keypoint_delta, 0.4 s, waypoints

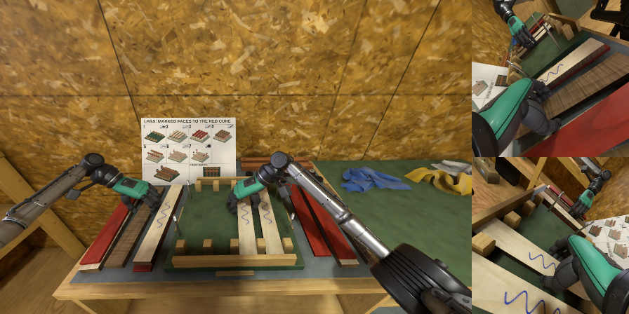R 26 438 364, -3 100 -1, -100 -3 -4, 42, tips 14 15 124, 21 72 125, 4 72 125, -13 72 122, -27 67 109. L -331 460 385, 4 100 0, -100 4 -1, 50, tips 15 -14 124, 21 -79 125, 4 -79 125, -12 -80 122, -27 -82 109. Base. Head 0 26. Camera 871, 0 52 85, 100 0 0

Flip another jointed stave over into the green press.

R500500500506501500494501500t500497500i500502500m500502500r500503500l500503500 L500500500521499500479501500t502475495i500514498m500508498r500506499l500508500
